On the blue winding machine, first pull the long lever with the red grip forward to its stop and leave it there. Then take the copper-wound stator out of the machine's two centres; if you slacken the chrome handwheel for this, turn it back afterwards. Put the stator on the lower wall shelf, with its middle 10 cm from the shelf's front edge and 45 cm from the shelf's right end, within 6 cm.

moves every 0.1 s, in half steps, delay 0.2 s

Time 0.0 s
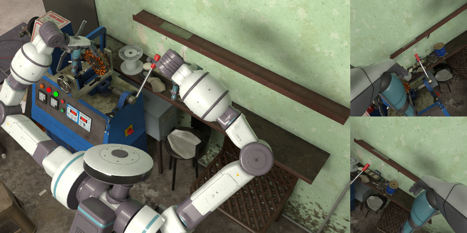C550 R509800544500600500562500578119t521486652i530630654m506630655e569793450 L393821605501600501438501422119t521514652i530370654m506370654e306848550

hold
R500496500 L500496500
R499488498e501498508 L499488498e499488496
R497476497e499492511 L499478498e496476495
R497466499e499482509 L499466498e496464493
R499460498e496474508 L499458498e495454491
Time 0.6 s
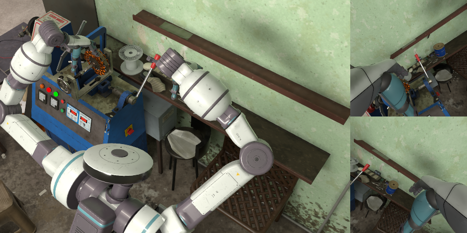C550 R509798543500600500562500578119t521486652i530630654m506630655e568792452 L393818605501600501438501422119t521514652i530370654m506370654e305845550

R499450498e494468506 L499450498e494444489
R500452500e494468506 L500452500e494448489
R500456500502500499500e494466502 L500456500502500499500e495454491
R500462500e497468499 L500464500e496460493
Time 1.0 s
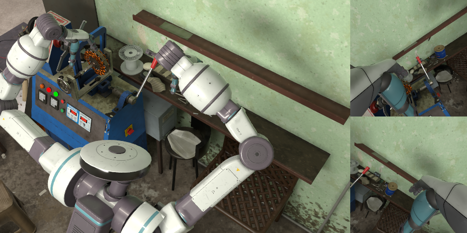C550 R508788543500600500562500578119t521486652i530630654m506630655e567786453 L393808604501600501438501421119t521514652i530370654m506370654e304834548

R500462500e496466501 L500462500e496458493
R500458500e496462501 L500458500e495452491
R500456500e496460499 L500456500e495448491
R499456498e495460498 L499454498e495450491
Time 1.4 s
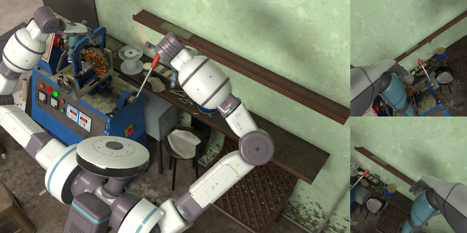C550 R508779543501600501562499578119t521486652i530630654m506630655e566779453 L393799604501600501438501422119t521514652i530370654m506370654e303824546

R499458498e493460498 L500458500e495452491
R500460500e495462498 L498460501e495454491
R498458501e496462499 L498458501e494452489
R498458501e495460498 L500458500e494452489
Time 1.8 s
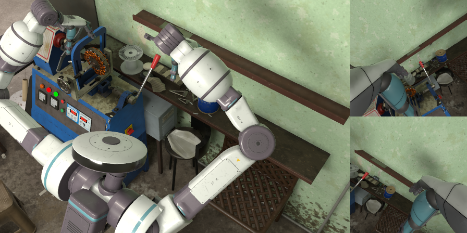C550 R508771543501600501562499578119t521486652i530630654m506630655e566772452 L393791604501600501438502422119t521514652i530370654m506370654e303816545

R499456498e494458496 L499456498e494450489
R501458497e494458496 L499456498e492450490
R499456498e494456494 L499456498e492448488
R500460500e494458494 L500460500e491450486
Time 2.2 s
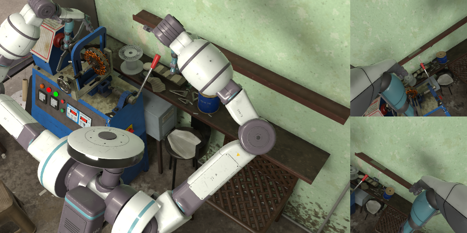C550 R508762543501600501562499578119t521486652i530630654m506630655e564764452 L393782604501600501438502422119t521514652i530370654m506370654e302805543

R500462500e494462494 L500462500e491452486
R500462500e494462494 L500462500e491450486
R500462500e494460494 L500462500e490448484
R501462502e493458492 L500462500e490444482
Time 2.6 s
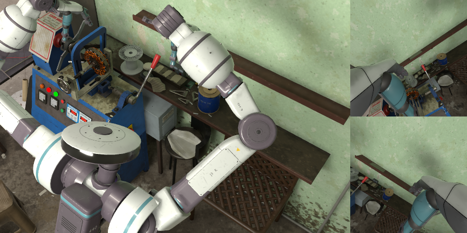C550 R508753543501600500562499578119t521486652i530630654m506630655e563755450 L393773604501600501438502422119t521514652i530370654m506370654e300793540

R501468502e495462491 L501468502e487444481
R501478504e497466491 L501478504e487448481
R504490505 L504488505e491462486
R506504506498500501500 L504502505498500501500e496486495
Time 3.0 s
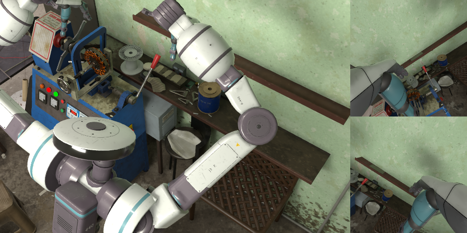C550 R508745543501600501562499578119t521486652i530630654m506630655e562747449 L393766604501600501438501421119t521514652i530370654m506370654e298781537

Le500498500
hold
R497496499
hold
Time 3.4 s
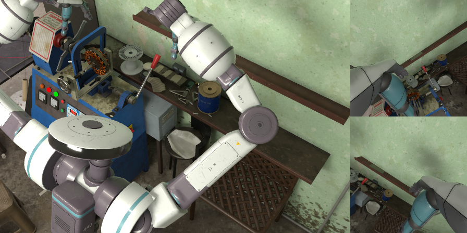C550 R509746544500600500562500578119t521486652i530630654m506630655e562744448 L394766605500600500438500421119t521514652i530370654m506370654e297776535

hold
Lt522489503i501491497m500496500
R501498502 Lt559453496i503475488m500480496
Lt573416475i505466479m500462488
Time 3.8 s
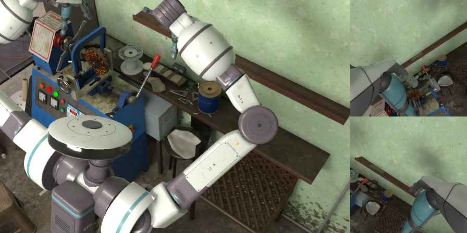C550 R509746543500600500562500578119t521486652i530630654m506630655e562744448 L393766604500600500438501421119t526512653i530369653m506369655e297776535

Lt547393450i507461469m500452477
Lt497401443i505476478m501467481
Lt475437461
Lt482474484i500498498m500491491
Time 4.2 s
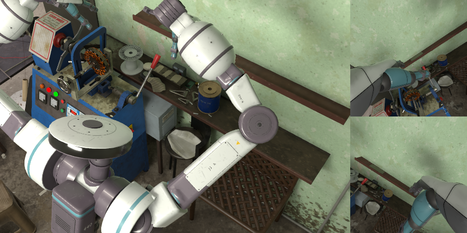C550 R509746544500600500562500578119t521486652i530630654m506630655e562744448 L394766605500600500438500421070t601418620i536330628m506324638e297776535

Lt492498502i496508509m500503503
Lt496517512i489545532m499545523
Lt485534516i488584536m500608512
Lt471549508i492595522m502617466
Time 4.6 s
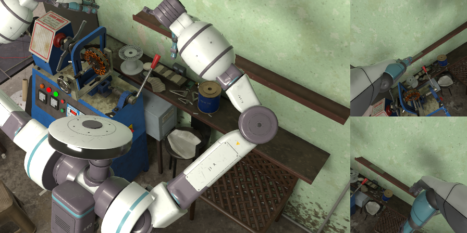C550 R509746544500600500562500578119t521486652i530630654m506630655e562744448 L393766605500600500438501421034t577377597i535329627m506317632e297776535

Lt461551495i499572503m503580444
Lt471536491
Lt485519495i501515496
Lt491506496i501507498m500502492
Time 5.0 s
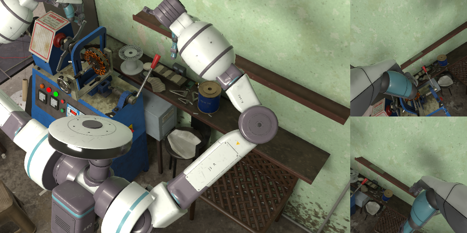C550 R509745544500600500562500578119t521486652i530630654m506630655e562744448 L393766605500600500438501421000t543432607i524430656m508443605e297776535

R501502502t500501501i500499501m500498500 L500502500502500499500t496502497i501506498m500500494
R500512513501502504500t500505501i500495501m500495500e499498498 L491510499507502496500t497501497
R498524524503504508500t500508501i500492501m500492500e498492494 L484520495511502490500t498501498i500499500
R495532534501504510500t500511501i500491500m500490500e497490492 L478528497515502488500t499500498i500501500
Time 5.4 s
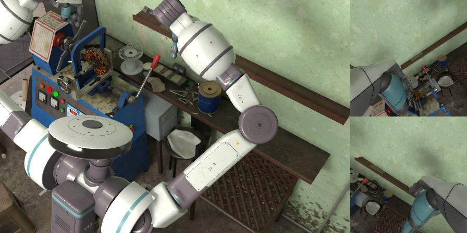C550 R509747545499600500562500578119t521487652i530627655m506628654e562744448 L393766605502600503438503422000t531445602i526440654m508446593e296780536

R493532536501504510500t500511501i500495499m500489500e497490492 L477528500517504488500i500502500
R498536537503504509500i500497498m500489500e501504502 L478532497517504488500t500500499e537648540
R502534535504504511500t500504499i500496499m500489500e504516511 L480530496517502488500i500501500e536632526
R501540540505506513500t500502498i500493499m500489500 L474536492521502487500i500501500e541636514
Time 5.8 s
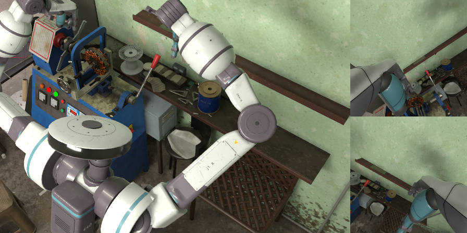C550 R508753551493600501564504576096t521500655i530616655m506617654e561743447 L389772604511599513437517424000t530445600i526440654m508446593e299804543

R497548547505508515500t500505499i500491500m500489500 L467544490526504483500i500499500e541650496
R494556557506508517500t500508500i500490500m500489500 L458554493527506480500i500501500e536656475
R493564566505508520500t500510500i500489500m500489500 L450562496530506477500i500501500e534660452
R493570572505510521500t500511500i500489500m500495500 L449566494535506473500i500501500e535664429
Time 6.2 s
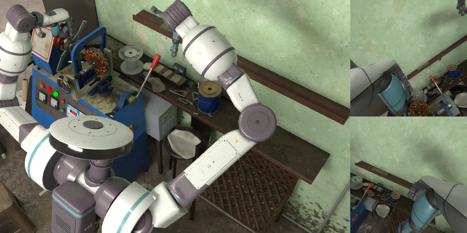C550 R507762561483599505567508573080t521505653i530608655m506603654e562747451 L384780603524593529439538430000t530445600i526441653m508446593e308836547

R496576573506510523500t500510500i500490500m500495500 L449572492537506472500i500501500e537664405
R496576573508510523500t500510500i500495500m500497500 L446574491539506472500e540654389
R496574575508510523500t500499500i500499500m500499500 L446574491539506472500e544642377
R494580576508510523500t501508499i500493499m500495499 L447576493538506470500e548626374
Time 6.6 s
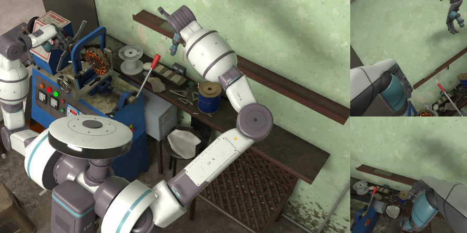C550 R505777576469594509570517569057t521518653i530595655m506594655e563758459 L373793603542575550446566447000t530445600i526440654m508446593e317871533

R493576578508512525500t500501500i500498500m500499500 L446576495540506469500e564612383
R495580578507512525500t500501500 L446578495540506469500e599604413
R495578578508512523500t500501500 L448576497540506469500e629590450
R497578577508512523500t500502500 L453576499540508469500e640570475
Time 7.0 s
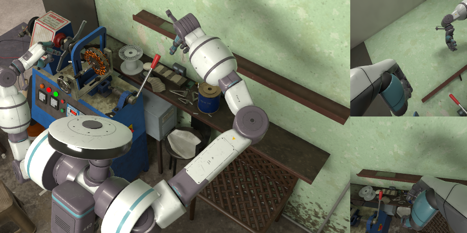C550 R503795595452586517572527564049t522522653i530591655m506591654e562775470 L361809602560543568464590475000t530445600i526440654m508446593e334904503

R495580578508510523500 L454578501538508470500e633550493
R495578578508510523500 L454578503537508472500e619530508
R493580578508512523500 L458580506532508476500e596518516
R492578577508512525500 L463582509528506478500
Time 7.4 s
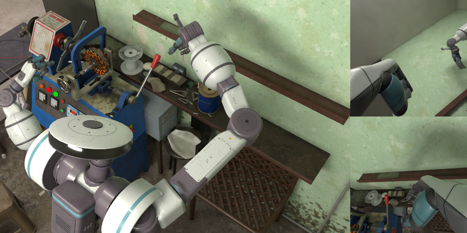C550 R502811612440576524571536560048t522524653i530592655m506592654e558788478 L351824602568509573484599504000t530445600i526440654m508446593e362916500

R492580575508512523500 L468586511523506481500
R491578573507512521500 L471588514519506487500
R486576570506510519500 L474590517514504491500
R482576565506508519500 L479594520510502492500
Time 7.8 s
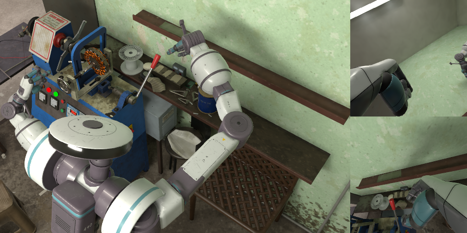C550 R500828628431564532569546557048t522524653i530592655m506592654e552802486 L344842604570486570498598522000t530446600i526440654m508446593e375917503

R480574558505508515500 L484594520505502496500
R478572554505508513500 L488586521
R472570548504508511500 L493564515
R468570543504506507500 L495542510
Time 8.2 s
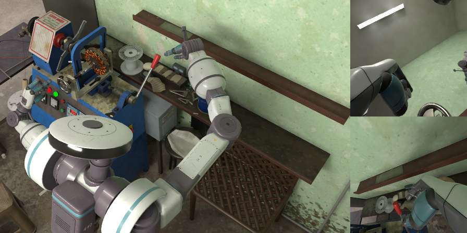C550 R496841640426556537566552555048t522524653i530592655m506592654e545812492 L340859607570479568502596527000t530446600i526440654m508446593e377916505

R464566538504504505500e458520525 L498520505
R466560531e462500524
R473546520501502502500e472492518 L500500500
R480528511e482494510
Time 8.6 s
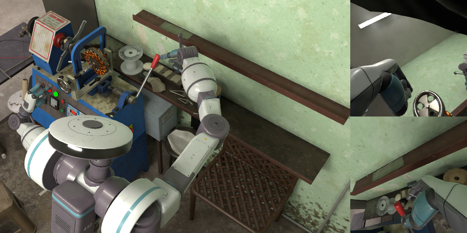C550 R488857650423550540564554554048t522524653i530592655m506592654e533819499 L339867609570480568502596527000t530446600i526440654m508446593e376916505

R493514504e493496504
hold
hold
R500500500
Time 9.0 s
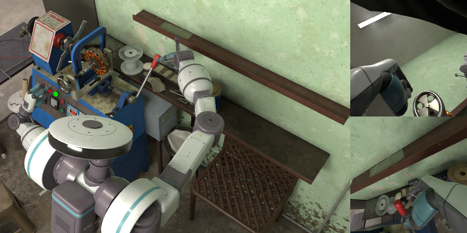C550 R486861651423550541564554554048t522524653i530592655m506592654e531819501 L339867609570480568502596526000t530446600i526440654m508446593e376916505

R498500501
R493504504
R488510508
R478520516
R471526520
